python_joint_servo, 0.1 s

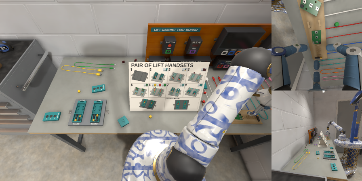R joints 33 48 -44 82 35 65 -43, 332 -460 110, -1 2 -100, 77 -64 -2, 56, tips 0 -36 137, 31 18 137, -31 18 137. Torso joints 514. Base. Camera 12 151 728, 58 0 -82, 0 -100 0
arm.servo_j([0.570, 0.845, -0.763, 1.431, 0.611, 1.131, -0.745])
arm.gripper.move(0.056)
arm.move_thumb(0.000, -0.036, 0.137)
arm.move_index(0.031, 0.018, 0.137)
arm.move_middle(-0.031, 0.018, 0.137)
torso.move(0.514)
base.move(0.000, 0.000, 0.000)

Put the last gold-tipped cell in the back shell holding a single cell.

arm.servo_j([0.712, 0.983, -0.716, 1.220, 0.643, 1.171, -0.751])
